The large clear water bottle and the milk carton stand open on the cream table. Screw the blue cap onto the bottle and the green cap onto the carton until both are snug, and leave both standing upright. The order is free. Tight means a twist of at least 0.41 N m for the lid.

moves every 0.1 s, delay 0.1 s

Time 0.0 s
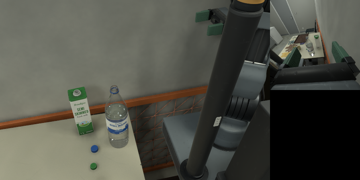C543 R558600447403507478477497597094e582555390

hold
R500497500
R500490500e500491500
R500482500e500482500
R500477500e500478499
R500476500e499479498
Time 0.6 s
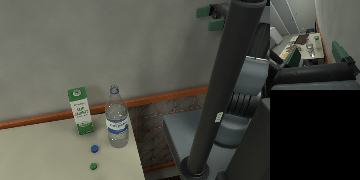C543 R558594447403507478477498597094e581551390

R500477500e500479499
R500480500e500479500
R500485500e501480503
R500492500e501487503
hold
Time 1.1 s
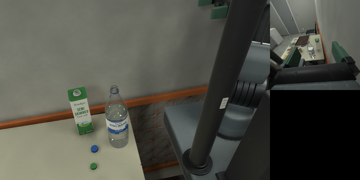C543 R558584447403507478477497597094e581539390

hold
hold
hold
R488506490506494497462
R475512479513488493500
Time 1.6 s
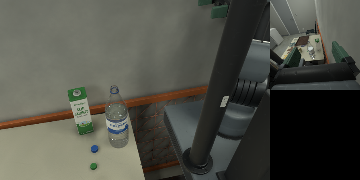C543 R558584447403508477477497597094e582538390

R464517470519481492500
R461519466523475492500
R460521464526470493500
R460521463527466495500
R461521463527461498500
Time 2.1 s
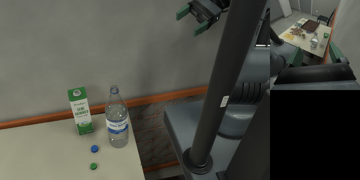C543 R538594430423536447437467570073e578537382

R462521465527458501500
R462521466526455504500
R461521467525454506500
R461521468523453509500
R461520468521452511500
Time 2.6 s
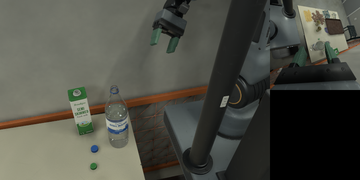C543 R517606411474565429416448483056e575538383

R460520469520453513500
R458520470518453514500
R458520470516454515500
R457520470515455515500
R457520470514455515500
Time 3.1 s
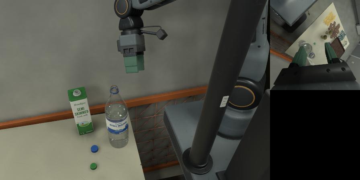C543 R495617395511586450478453414056e561540387

R455519470513456516500
R454519471511457516500
R455520471511457515500
R456525471510455515500
R458530472508453514500
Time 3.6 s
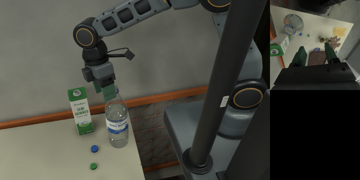C543 R471627379513598483560479423056e544545382

R463537476506451512500
R470545481504449509500
R479551487502448506500
R486555492501449504500
R493558496500452502500
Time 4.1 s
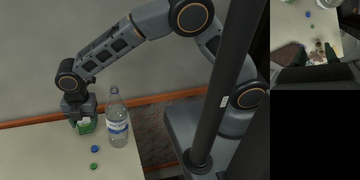C543 R455650369504600499600496503056e527556375

R498559498499453501500
R500559500498454501500
R501558501498455501500
R501557501498456501500
R501555501499458502500
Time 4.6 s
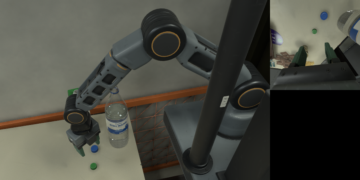C543 R454681368503600500563498578056e514571373

R500547501499464502500
R500536500499472502500
R500520500499484502500
hold
hold
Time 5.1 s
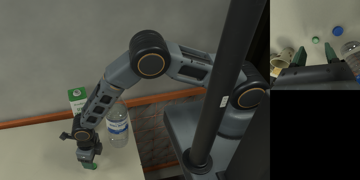C543 R454700368500600500517500599056e506584372

R500500501
hold
hold
R500508500500500500489
R500516501
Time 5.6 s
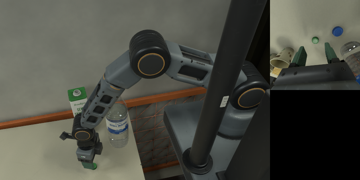C543 R454700368500600500517500598056e506584372

R500522501
R500522501500500500485
R501520501
R501516501
R500510500
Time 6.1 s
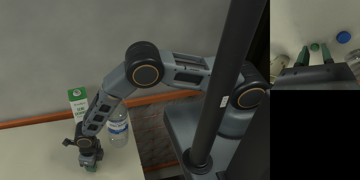C543 R454711369500600500517500598037e503592372

R500505500
R500502500
hold
hold
R500500500500500500462
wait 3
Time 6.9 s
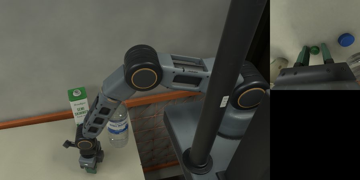C543 R454714369500600500517500598037e502595372

hold
hold
hold
hold
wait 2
R500485500
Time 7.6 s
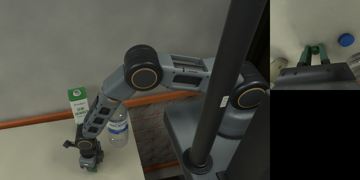C543 R454714369500600500517500598026e502595372

R500469500
R500456502500501500500
R499451504
R497448507500502500500
R497447509
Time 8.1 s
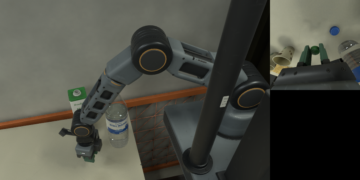C543 R453694370499600500518500598026e507581373

R496447512500503499500
R495449515500504499500
R492453521500505500500
R489457528500506500500
R487463536500507499500
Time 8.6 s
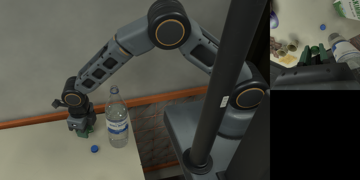C543 R450664380499600500527501596026e518565379

R486468541501508499500
R485474544501509500500
R484478546500509500500
R484482546500509500500
R485485544500509500500
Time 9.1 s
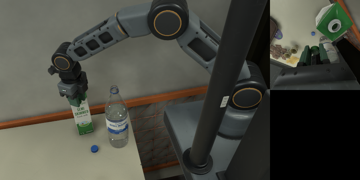C543 R442650404500600500542500591026e517566390

R487488538500508500500
R490491529501506501500
R494495516501503501500
hold
R500500500500500500500
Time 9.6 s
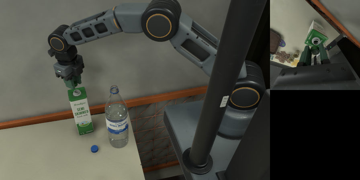C543 R437646417500600500550500586026e515571395

hold
R500501500
R501506501
R502512501
R502515501
R502514501
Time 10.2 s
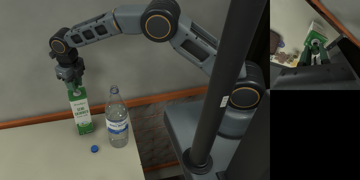C543 R438650417500600500550500586026e515572396

R501512501
R500509501
R500506500
R500505500
R500505500
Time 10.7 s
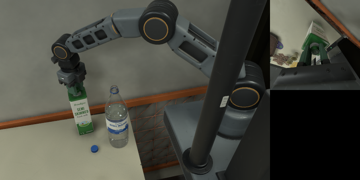C543 R438655417500600500550500586026e514574396

R500504500
R500502500
hold
hold
R500502500500513500500
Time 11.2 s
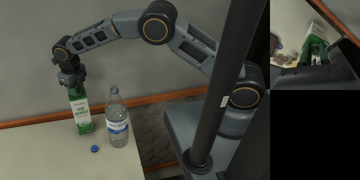C543 R438656417500600500550500586026e513574396

R500503500501528500500
R501503500501541500500
R501504500500549499500
R501504500500553499500
R501505500501554499500
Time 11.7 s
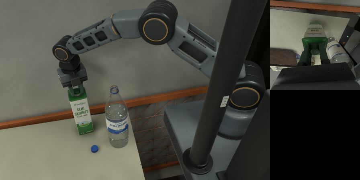C543 R438656417499600500593501538026e513574396

R501505500501554499500
R501505500500554499500
R501505500500554499500
R501506500500554499500
R501506500500554499500
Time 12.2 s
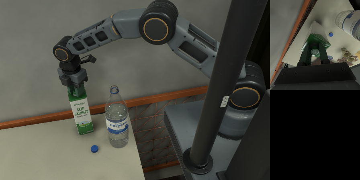C543 R438657418499600501582501443026e513574396

R501506500499554498500
R501507499499554499500
R501507499499554499500
R501508499499554499500
R501509499499554499500
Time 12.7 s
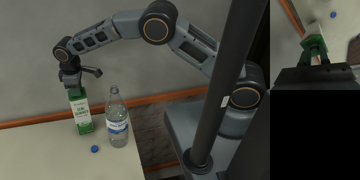C543 R438657417499600501496501400026e513574396

R501509499499554499500
R501510499499554500500
R501511499499554500500
R501512499499554500500
R501512499499554500500
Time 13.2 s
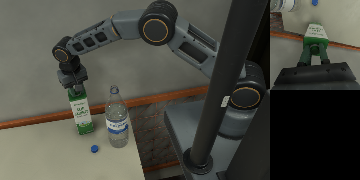C543 R438657417500600501414500449026e513574396

R501512499499554500500
R500512499499555500500
R500512499499555500500
R500512499500554500500
R500512500500551500500
